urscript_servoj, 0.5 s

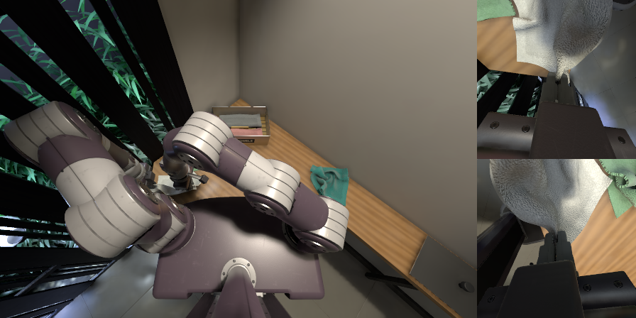R joints -65 57 -5 100 0 27 -21, 248 210 934, 1 1 -100, 100 -7 1, 6. L joints 44 -4 69 99 -1 15 -132, 245 368 945, 1 1 -100, -100 -2 -1, 5. Torso joints 803. Base. Head 0 63. Camera 4 3 1659, 45 0 -89, 0 -100 0
servoj([-1.1312, 1.0028, -0.0942, 1.7510, -0.0016, 0.4676, -0.3719]) # right
rq_move(238) # right
servoj([0.7653, -0.0748, 1.2114, 1.7304, -0.0132, 0.2628, -2.3022]) # left
rq_move(241) # left
set_torso([0.803])
set_base([0.000, 0.000, 0.0000])
set_head([0.0025, 1.0985])

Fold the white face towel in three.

servoj([-1.0100, 0.7150, -0.0074, 1.9524, -0.0002, 0.4696, -0.5255]) # right
rq_move(235) # right
servoj([0.5792, -0.0949, 0.8632, 2.0146, 0.0058, 0.3555, -2.1433]) # left
rq_move(254) # left
set_torso([0.805])
